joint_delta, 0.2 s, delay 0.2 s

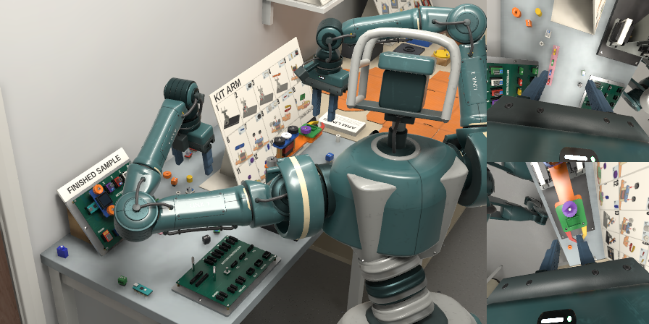R joints 148 5 -117 93 -30 78 120, 350 29 1034, -1 1 -100, 81 59 0, 32. L joints 136 91 -103 124 -70 107 -9, 308 368 972, 13 -13 -98, -73 -68 -1, 72. Torso joints 252. Base. Camera -1143 664 1935, 81 -23 -54, -27 -96 0

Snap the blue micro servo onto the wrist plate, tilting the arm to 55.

R503676458599422533545500 L501499501500501501500500 B500500500
